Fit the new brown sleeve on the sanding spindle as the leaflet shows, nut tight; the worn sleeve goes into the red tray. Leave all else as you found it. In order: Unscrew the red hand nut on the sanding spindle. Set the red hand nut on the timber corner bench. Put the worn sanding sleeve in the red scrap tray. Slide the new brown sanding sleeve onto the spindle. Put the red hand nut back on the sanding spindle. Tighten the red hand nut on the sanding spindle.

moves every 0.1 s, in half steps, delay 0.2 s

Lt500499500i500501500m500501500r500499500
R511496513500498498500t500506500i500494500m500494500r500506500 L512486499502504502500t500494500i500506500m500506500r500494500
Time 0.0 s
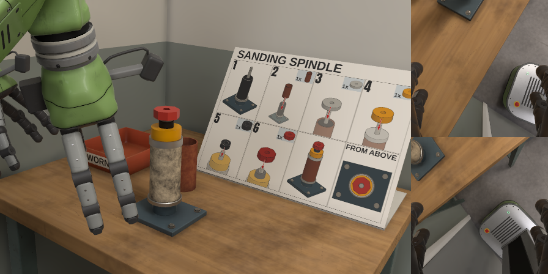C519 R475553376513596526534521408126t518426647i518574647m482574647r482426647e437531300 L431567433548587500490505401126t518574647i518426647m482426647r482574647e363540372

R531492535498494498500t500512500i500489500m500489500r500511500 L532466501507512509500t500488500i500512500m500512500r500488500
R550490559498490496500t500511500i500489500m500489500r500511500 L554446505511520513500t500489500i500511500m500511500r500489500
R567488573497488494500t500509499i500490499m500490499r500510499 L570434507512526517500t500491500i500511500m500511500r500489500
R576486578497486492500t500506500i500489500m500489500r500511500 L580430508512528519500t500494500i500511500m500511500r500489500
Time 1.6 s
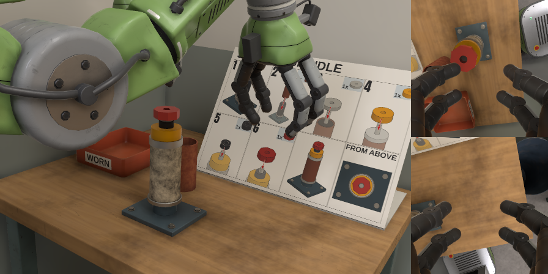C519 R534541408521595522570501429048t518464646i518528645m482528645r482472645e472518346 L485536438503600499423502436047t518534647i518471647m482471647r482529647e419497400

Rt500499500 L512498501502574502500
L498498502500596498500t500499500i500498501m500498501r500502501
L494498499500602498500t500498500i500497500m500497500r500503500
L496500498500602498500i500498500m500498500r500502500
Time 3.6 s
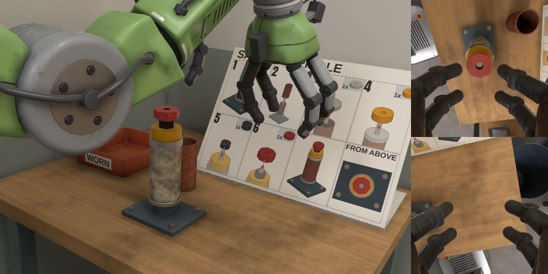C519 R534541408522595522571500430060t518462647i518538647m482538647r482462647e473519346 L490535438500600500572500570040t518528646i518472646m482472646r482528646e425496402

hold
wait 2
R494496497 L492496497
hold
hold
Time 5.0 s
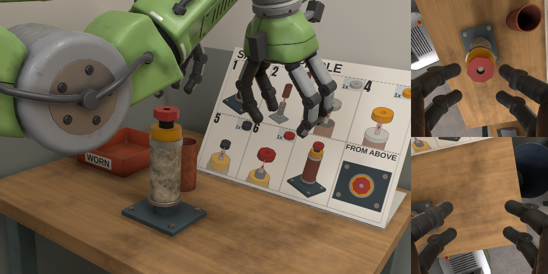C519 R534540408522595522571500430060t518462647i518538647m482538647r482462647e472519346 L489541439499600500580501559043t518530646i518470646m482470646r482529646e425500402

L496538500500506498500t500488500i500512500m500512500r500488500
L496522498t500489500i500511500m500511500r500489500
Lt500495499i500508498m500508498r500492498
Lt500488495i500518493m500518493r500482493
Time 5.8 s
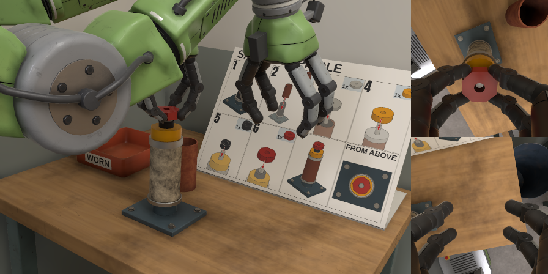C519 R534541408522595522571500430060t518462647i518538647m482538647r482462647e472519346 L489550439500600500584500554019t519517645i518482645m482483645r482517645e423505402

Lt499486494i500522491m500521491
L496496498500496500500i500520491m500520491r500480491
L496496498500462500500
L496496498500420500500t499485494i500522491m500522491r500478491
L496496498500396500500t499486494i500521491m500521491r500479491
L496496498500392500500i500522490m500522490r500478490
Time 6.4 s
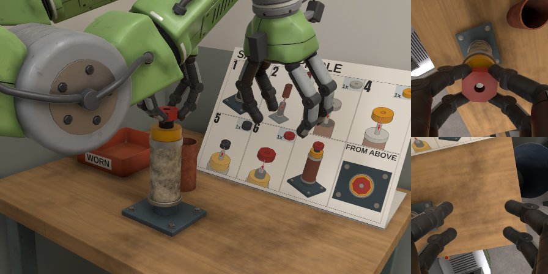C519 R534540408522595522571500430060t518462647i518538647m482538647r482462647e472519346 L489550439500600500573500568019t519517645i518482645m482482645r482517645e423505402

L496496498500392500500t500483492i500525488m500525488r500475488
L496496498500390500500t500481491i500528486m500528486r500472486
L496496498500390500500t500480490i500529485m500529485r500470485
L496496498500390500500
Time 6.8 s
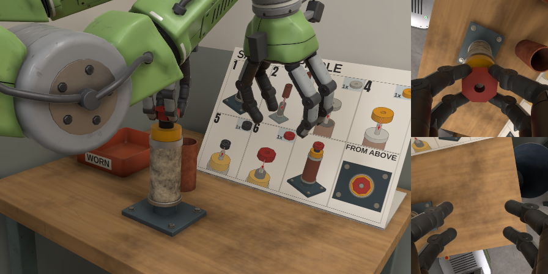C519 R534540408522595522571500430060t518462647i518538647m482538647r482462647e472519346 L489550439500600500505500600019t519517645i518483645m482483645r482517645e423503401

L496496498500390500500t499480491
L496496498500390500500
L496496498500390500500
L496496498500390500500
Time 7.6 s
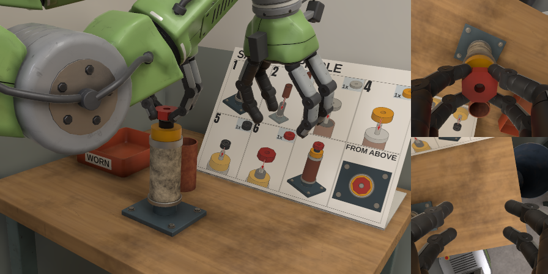C519 R534540408522595522571500430060t518462647i518538647m482538647r482462647e472519346 L489550439500600500400500505018t519517645i518483645m482483645r482517645e422496401

L496496498500390500500
L496496498500390500500e502492502
L496496498500392500500
Re502492500 L496496498502392500500e502504502
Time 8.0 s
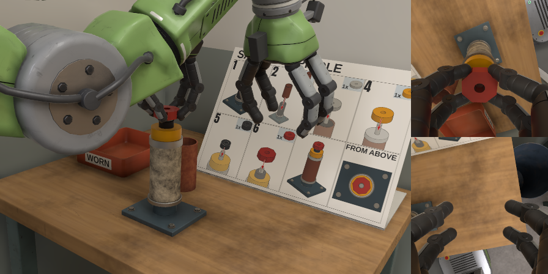C519 R534540408522595522571500430060t518462647i518538647m482538647r482462647e472519346 L489550439499600500426499432018t519517645i518483645m482483645r482517645e422492401

R498496498500500500500 L496496498502390500500
R496498498 L496496498500390498500e500500502
L496496498500390498500e500500504
L496496498500392500500t499485493i501524489m501524489r501476489e502498502
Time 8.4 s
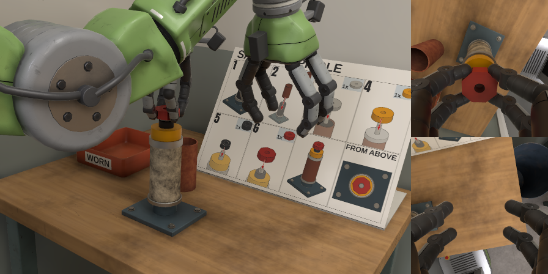C519 R534540408521595522571500430060t518462647i518538647m482538647r482462647e472519346 L489550439499600500495500400018t519517645i518483645m482483645r482517645e422492401

L496496498500390500500t500494498i500510497m500509497r500490497
Re502498502 L496496498500394500500t500501500i500499500m500499500r500501500e502498502
L496496498500430500500t500501500
L496498498500472500500t500501500i500499500m500499500r500501500
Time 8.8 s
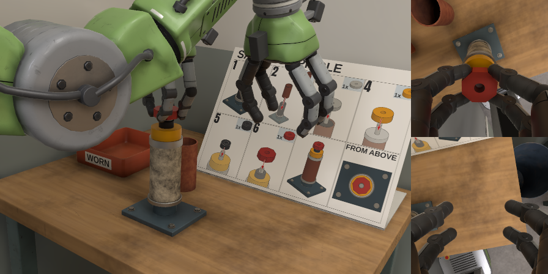C519 R534540408521595522571500430060t518462647i518538647m482538647r482462647e472518346 L489550439500600500567500426020t519518645i518482646m482482645r482518646e422491401

Lt500502500i500499500m500499500r500502500
Lt500505500i500496500m500496500r500505500
Lt499508500i500492500m500492500r500509500
Li500491500m500492500
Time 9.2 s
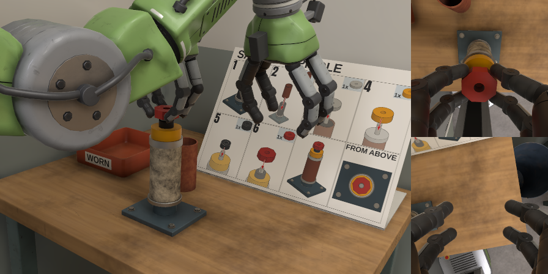C519 R534540408521595522571500430060t518462647i518538647m482538647r482462647e472518346 L489549439500600499581500442025t519520646i518479646m482479646r482520646e422492401

Lt499504501i500495501m500496501r500504501
L496498500500504500500i500499501
L496498500500538500500
L496498500500580500500
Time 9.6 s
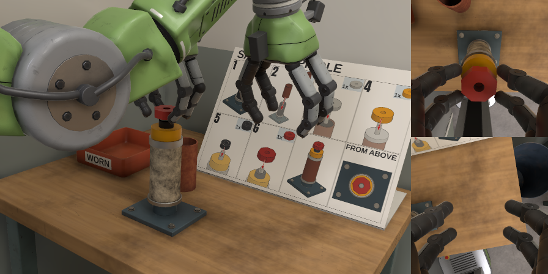C519 R534540408522595522571500430060t518462647i518538647m482538647r482462647e472518346 L489549439500600499581500442041t518528646i518471646m482472646r482528646e422492401

L496498498500604498500
L496498498500610498500
L496500500500610498500
L496498500500610500500
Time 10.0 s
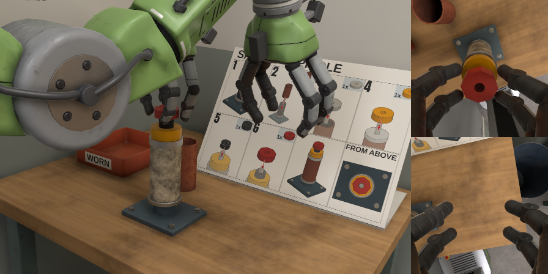C519 R534540408522595522571500430060t518462647i518538647m482538647r482462647e472518346 L489549439500600500537499407040t518528647i518472647m482472647r482528647e422494401

L496498500500610500500
L496498498500610498500
L496498498500610498500
L496498498500610500500
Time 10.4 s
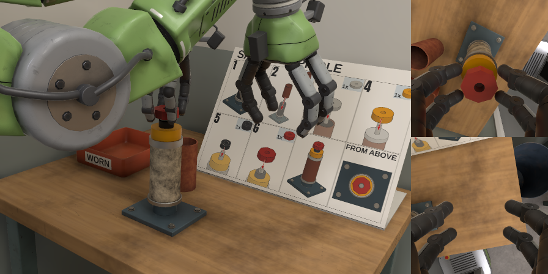C519 R534540408522595522571500430060t518462647i518538647m482538647r482462647e472518346 L489549439500600500460500408040t518528647i518472647m482472647r482528647e422497401

L496496500500608500500
L496498500500610500500
L496500500500610500500
L496498498500610500500
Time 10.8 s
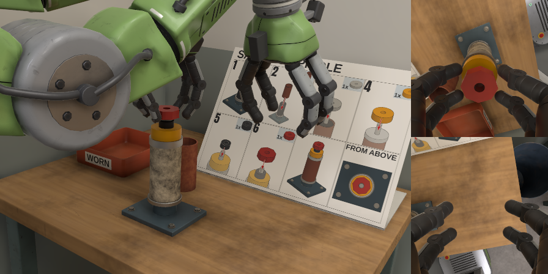C519 R534540408522595522571500430060t518462647i518538647m482538647r482462647e472518346 L489549439500600500407500463040t518528647i518472647m482472647r482528647e423500401

L496498498500610500500
L496498498500610500500
L496498500500610500500
L496498500498610500500
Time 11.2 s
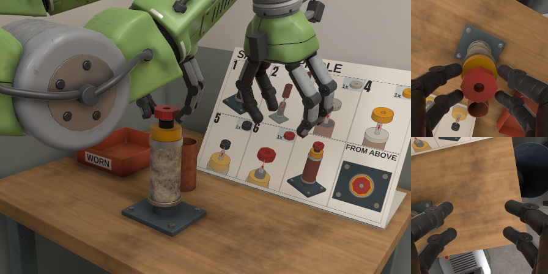C519 R534540408522595522571500430060t518462647i518538647m482538647r482462647e472518346 L489549439500600500409500541040t518528647i518472647m482472647r482528647e423501402

L496498500498610500500
L496498498500610498500
L496498498500610498500
L496498498500610500500
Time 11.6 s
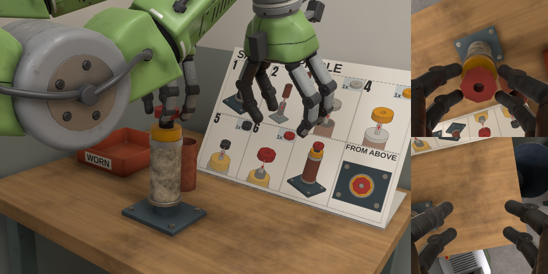C519 R534540408522595522571500430060t518462647i518538647m482538647r482462647e472518346 L489549439499600499464501593040t518528647i518472647m482472647r482528647e424503402

L496498498500610500500
L496498498500610498500
L496498498500608500500
L496496500500608500500t500498500i500503500m500503500r500497500
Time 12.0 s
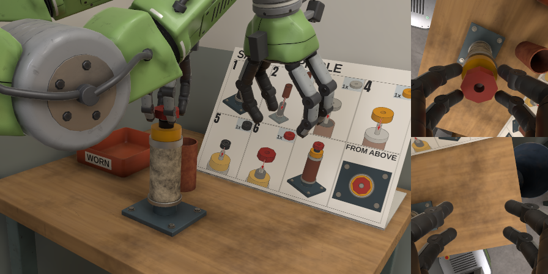C519 R534540408522595522571500430060t518462647i518538647m482538647r482462647e472518346 L489549439499600499541501591040t518528647i518472647m482472647r482528647e424504402

L496496500500610500500t500492500i500508500m500508500r500492500
L496498500500606498500t500488500i500512500m500512500r500488500
L496498498500570498500t500494499i500509498m500509498r500491498
L496498498500528500500t500489495i500519492m500519492r500480492
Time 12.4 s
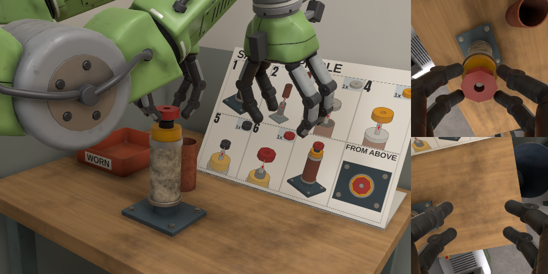C519 R534540408522595522571500430060t518462647i518538647m482538647r482462647e472518346 L489549439499600500593501535030t518523647i518477647m482477647r482524647e424505402

L496498498500506500500t500487494i500521490m500522490r500478490
Lt500486494i500521491r500478490
Lt500488495i500519492
L496496500500494500500m500521491
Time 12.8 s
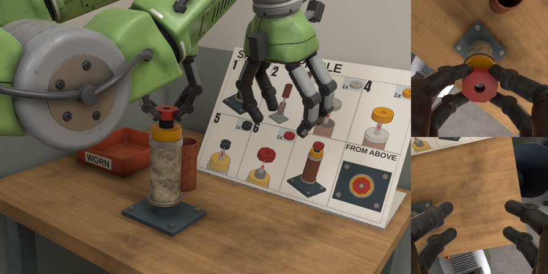C519 R534540408522595522571500430060t518462647i518538647m482538647r482462647e472518346 L489550439499600500599501514019t519518645i518483645m482482645r482518646e424506402

L496496500502460500500t499488495i500520491
L496494500502418500500
L496494500500396498500t499485493i500524489m500525488r500475488
L496496500500390498500t500482492i500527487m500528486r500472486
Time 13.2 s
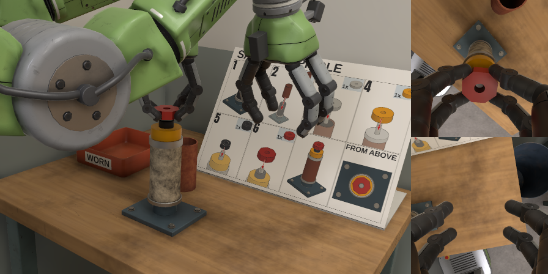C519 R534540408522595522571500430060t518462647i518538647m482538647r482462647e472518346 L489550439499600500595501532019t519518645i518483645m482482645r482518646e424505402

L496494500500390500500t500480490i500530484m500531483r500469483
L496494500500390500500r500469484
L496494500500390500500m500530484
L496494500502390500500t499481491
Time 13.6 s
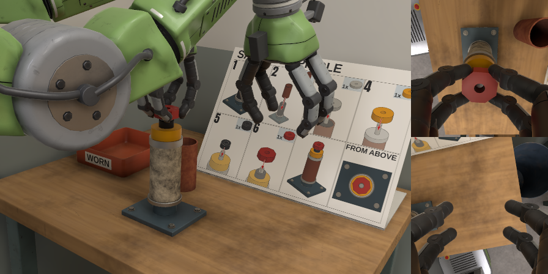C519 R534540408522595522571500430060t518462647i518538647m482538647r482462647e472518346 L489550439499600499545501589018t519517645i518483645m482483645r482518645e424503402

L496494500502390500500
L496494500500390500500
L496494500500390500500
L496494500500390500500
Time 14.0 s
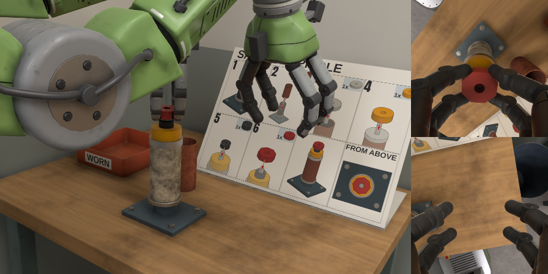C519 R534540408521595522571500430060t518462647i518538647m482538647r482462647e472518346 L489550439500600500468500595018t519517645i518483645m482483645r482517645e423501401

L496494500500390500500
L496494500500390500500
L496494500502390500500
L496494500502390500500
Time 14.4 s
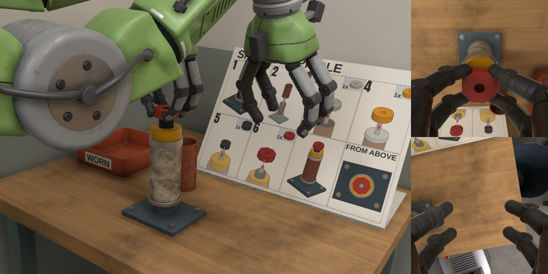C519 R534540408521595522571500430060t518462647i518538647m482538647r482462647e472518346 L489550439500600499410501544018t519517645i518483645m482483645r482517645e422497401

L496494500500390500500
L496494500500390500500
L496494500500390500500
L496494500500390500500
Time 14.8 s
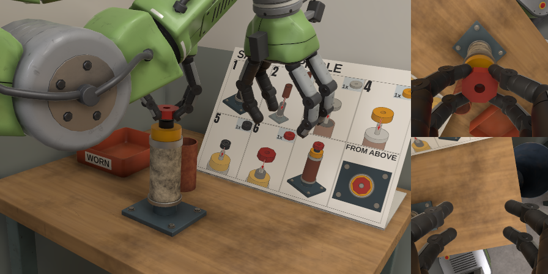C519 R534540408521595522571500430060t518462647i518538647m482538647r482462647e472518346 L489550439500600500406500467018t519517645i518483645m482483645r482517645e422493401

L494494499500390500500
L494494499502390500500
L496494500502390500500
L496494500500390500500
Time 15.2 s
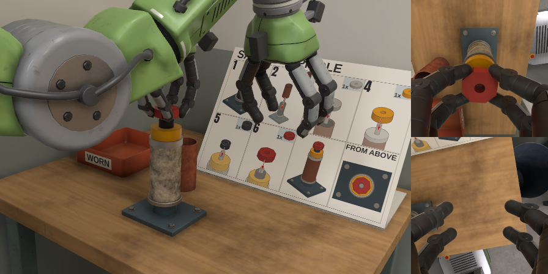C519 R534540408521595522571500430060t518462647i518538647m482538647r482462647e472518346 L489549439500600500457500410018t519517645i518483645m482483645r482518645e421487401

L496494498500390498500
L496494500500390500500t499485493i501524488m501525488r501475488
L496494498500390500500t500494498i500510497m500510497r500490497
L496494498500394500500t500501500i500499500m500499500r500500501
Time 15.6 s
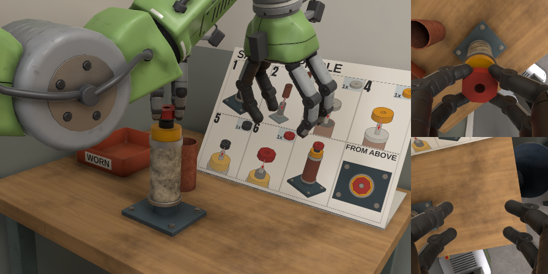C519 R534540408522595522571500430060t518462647i518538647m482538647r482462647e472518346 L489549439500600500534500406017t519517645i518483645m482483645r482518645e422484401

L496496498502430500500m500499500r500501500
L496496498500470500500t500501499i500499499m500499499r500501499
L496496498500494500500t500501500i500499500m500499500r500501499
L496498500t500505500i500495500m500495500r500505500
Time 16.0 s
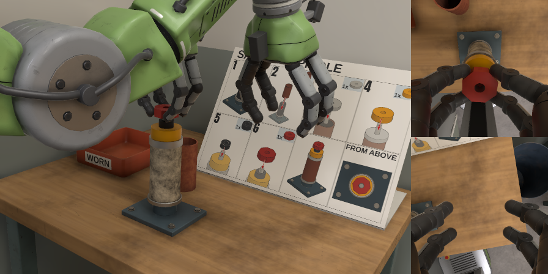C519 R534540408522595522571500430060t518462647i518538647m482538647r482462647e472518346 L489549439500600501581501442022t519519645i518481646m482480646r482520646e422484401

Lt499508501i500492500m500493500r500507500
Li500492501m500492501r500508501
Lt499503501i500495501m500496501r500504500
Lt500501501i500498501e500552500
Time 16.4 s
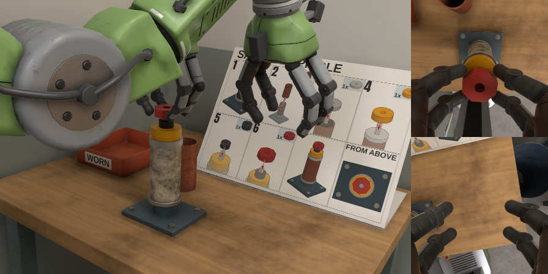C519 R534540408522595522571500430060t518462647i518538647m482538647r482462647e472518346 L489549439500600500582500443035t519526645i518475646m482475646r482526646e422484401

Le500554500
L494500497
Lr500500501
hold
hold
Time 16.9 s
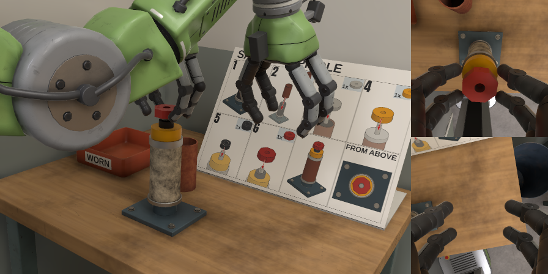C519 R534540408522595522571500430060t518462647i518538647m482538647r482462647e472518346 L489549439500600500582500442040t519528647i518472647m482472647r482528646e422484401

L498498498500544500500
L498498498500588500500
L496498498500610500500
L496498498498610500500
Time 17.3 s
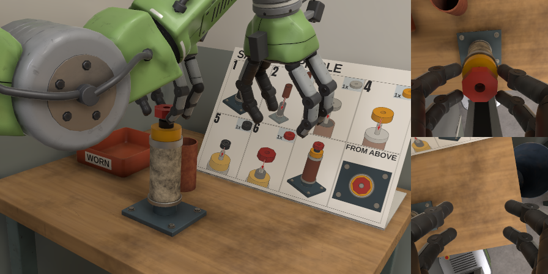C519 R534540408522595522571500430060t518462647i518538647m482538647r482462647e472518346 L489549439500600500561501421040t519528647i518472647m482472647r482528647e422486400

L496498500498610500500
L496498500500610500500
L496500500500610500500
L496498498498612500500
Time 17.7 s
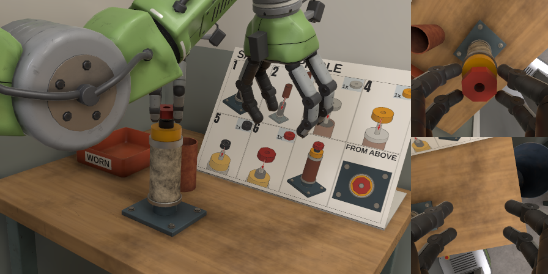C519 R534540408522595522571500430060t518462647i518538647m482538647r482462647e472518346 L489549439500600500487500401040t519528647i518472647m482472647r482528647e422489401

L496498498498610500500
L496498498500610500500
L496498498500610500500
L496496498498612500500
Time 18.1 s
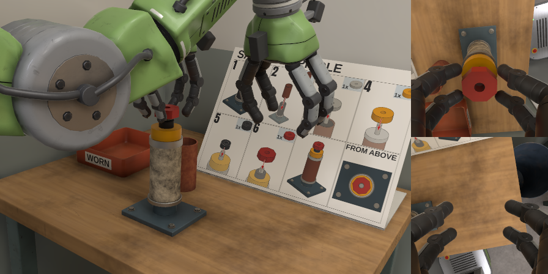C519 R534540408522595522571500430060t518462647i518538647m482538647r482462647e472518346 L489549439499600500420500440040t519528647i518472647m482472647r482528647e422493401

L496498500498610500500
L496498500500610500500
L496498500500610500500
L496498498500610500500
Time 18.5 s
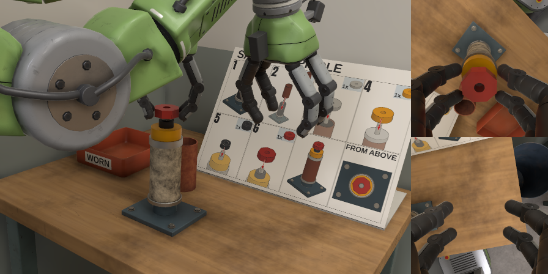C519 R534540408522595522571500430060t518462647i518538647m482538647r482462647e472518346 L489549439499600500401499515040t519528647i518472647m482472647r482528647e423496401

L496498498498612500500
L498498498498610500500
L496498500500610500500
L496498498500610498500
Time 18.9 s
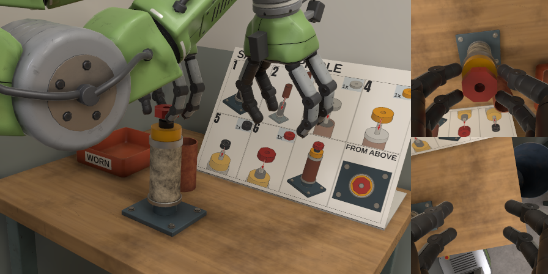C519 R534540408522595522571500430060t518462647i518538647m482538647r482462647e472518346 L489549439499600499442500581040t519528647i518472647m482472647r482528647e423498401

L496500498500612500500
L496498500500610500500
L496496498500610500500
L496498498500610500500
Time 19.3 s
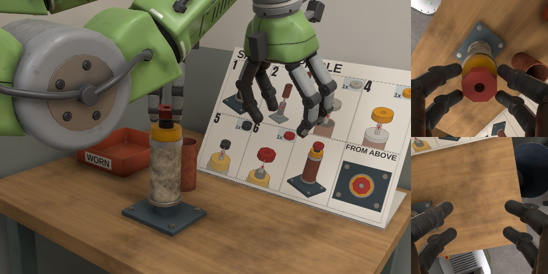C519 R534540408522595522571500430060t518462647i518538647m482538647r482462647e472518346 L489549439499600500517500598040t519528647i518472647m482472647r482528647e423501401

L496498498500612500500
L498498498500610498500t500497500i500503500m500503500r500496500
L496498498500610498500t500492500i500509500m500508500r500491500
L496498500500602500500t500489500i500512500m500512500r500488500
